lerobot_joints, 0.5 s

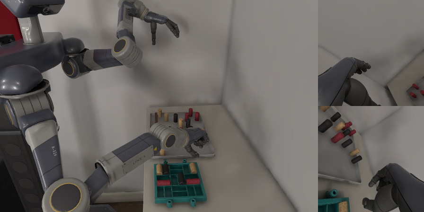R joints 51 65 -87 93 65 -34 -24, 593 -105 947, 47 9 -88, 47 82 33, 16, tips 15 26 125, 15 69 126, 6 44 74, -10 41 66, -21 39 59. L joints -27 109 47 98 -60 -110 -67, 490 303 1288, 31 9 -95, -95 12 -30, 96, tips 15 12 123, 21 -106 124, 4 -106 125, -13 -107 122, -28 -104 102. Torso joints 578. Base. Camera 441 -769 1471, 1 89 -45, 100 -2 -2
{"right_j1.pos": 50.5, "right_j2.pos": 64.7, "right_j3.pos": -86.9, "right_j4.pos": 92.6, "right_j5.pos": 65.1, "right_j6.pos": -34.1, "right_j7.pos": -23.7, "right_grip.pos": 17, "right_thumb_x.pos": 14.6, "right_thumb_y.pos": 25.5, "right_thumb_z.pos": 124.5, "right_index_x.pos": 15.3, "right_index_y.pos": 68.9, "right_index_z.pos": 125.7, "right_middle_x.pos": 6.1, "right_middle_y.pos": 43.9, "right_middle_z.pos": 74.1, "right_ring_x.pos": -9.7, "right_ring_y.pos": 40.5, "right_ring_z.pos": 66.2, "right_little_x.pos": -21.2, "right_little_y.pos": 39.3, "right_little_z.pos": 59.4, "left_j1.pos": -26.7, "left_j2.pos": 108.9, "left_j3.pos": 46.9, "left_j4.pos": 98.4, "left_j5.pos": -60.4, "left_j6.pos": -109.9, "left_j7.pos": -67.3, "left_grip.pos": 100, "left_thumb_x.pos": 15.1, "left_thumb_y.pos": 12.0, "left_thumb_z.pos": 123.1, "left_index_x.pos": 21.1, "left_index_y.pos": -105.7, "left_index_z.pos": 124.2, "left_middle_x.pos": 4.0, "left_middle_y.pos": -106.2, "left_middle_z.pos": 125.3, "left_ring_x.pos": -12.5, "left_ring_y.pos": -106.9, "left_ring_z.pos": 121.5, "left_little_x.pos": -28.1, "left_little_y.pos": -104.4, "left_little_z.pos": 102.2, "t1.pos": 578.3, "forward.pos": 0.0, "left.pos": 0.0, "turn_left.pos": 0.0}

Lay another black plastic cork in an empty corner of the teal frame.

{"right_j1.pos": 35.5, "right_j2.pos": 61.6, "right_j3.pos": -76.7, "right_j4.pos": 82.4, "right_j5.pos": 58.3, "right_j6.pos": -41.2, "right_j7.pos": 11.2, "right_grip.pos": 16, "right_thumb_x.pos": 14.8, "right_thumb_y.pos": 25.8, "right_thumb_z.pos": 124.6, "right_index_x.pos": 15.2, "right_index_y.pos": 68.6, "right_index_z.pos": 125.6, "right_middle_x.pos": 5.8, "right_middle_y.pos": 44.1, "right_middle_z.pos": 73.8, "right_ring_x.pos": -9.7, "right_ring_y.pos": 40.5, "right_ring_z.pos": 65.4, "right_little_x.pos": -21.1, "right_little_y.pos": 39.3, "right_little_z.pos": 59.7, "left_j1.pos": -26.7, "left_j2.pos": 109.0, "left_j3.pos": 46.8, "left_j4.pos": 98.3, "left_j5.pos": -60.4, "left_j6.pos": -110.0, "left_j7.pos": -67.3, "left_grip.pos": 100, "left_thumb_x.pos": 15.1, "left_thumb_y.pos": 12.0, "left_thumb_z.pos": 123.1, "left_index_x.pos": 21.1, "left_index_y.pos": -105.7, "left_index_z.pos": 124.2, "left_middle_x.pos": 4.0, "left_middle_y.pos": -106.2, "left_middle_z.pos": 125.3, "left_ring_x.pos": -12.5, "left_ring_y.pos": -106.9, "left_ring_z.pos": 121.5, "left_little_x.pos": -28.1, "left_little_y.pos": -104.4, "left_little_z.pos": 102.2, "t1.pos": 577.6, "forward.pos": -0.1, "left.pos": 0.1, "turn_left.pos": 0.0}
